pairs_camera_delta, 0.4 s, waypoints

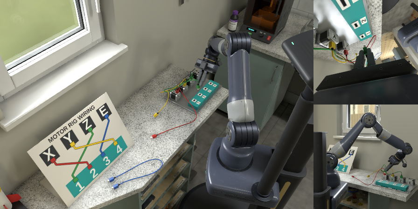R 229 -113 1591, -35 92 16, 76 39 -52, 11. Base. Camera 1180, 0 -71 -71

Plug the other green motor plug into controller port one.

position x=+5 y=+29 z=+35 rotation rx=+1.5 ry=-5.9 rz=+2.3 grip=-11
